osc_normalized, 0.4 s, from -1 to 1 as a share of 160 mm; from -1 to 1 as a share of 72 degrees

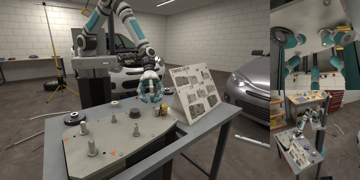R 558 368 125, 56 -7 -82, 76 44 48, 62, tips 0 -39 146, 37 -12 147, 23 31 147, -23 32 147, -37 -12 147. Base. Camera 1139 197 385, -93 14 -33, 16 99 -2

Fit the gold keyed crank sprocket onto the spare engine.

[-0.071, 0.176, -0.031, -0.167, -0.044, 0.212, 0.21, 0.000, 0.000, 0.000, 0.000, 0.000, 0.000, 0.000, 0.000, 0.000, 0.000, 0.000, 0.000, 0.000, 0.000, 0.000, 0.000, 0.000, 0.000]
